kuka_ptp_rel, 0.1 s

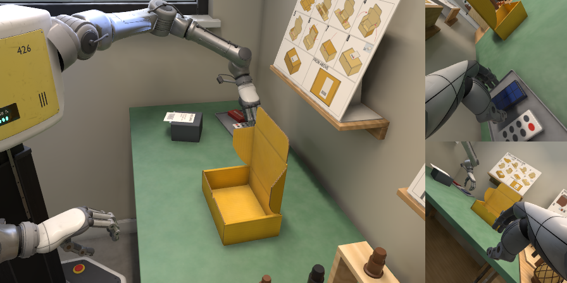R joints 7 55 -56 141 13 -26 21, 384 -62 901, 25 47 -85, 39 75 53, 45, tips 14 20 134, 25 81 136, 6 81 135, -12 81 131. L joints -6 91 -18 76 140 -48 -91, 430 711 864, 15 9 -99, -68 73 -4, 64, tips 12 -11 134, 25 -91 135, 7 -91 135, -11 -92 131. Torso joints 752. Base. Camera 853 -453 1495, -38 77 -51, 89 46 3

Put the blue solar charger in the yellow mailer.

R: PTP_REL {A1 -0.10, A2 0.04, A3 0.03, A4 0.04, A5 -0.05, A6 0.07, A7 -0.03}
R: GRIP(44.9)
L: PTP_REL {A1 0.96, A2 -1.05, A3 -0.62, A4 -0.63, A5 -1.33, A6 -0.34, A7 0.49}
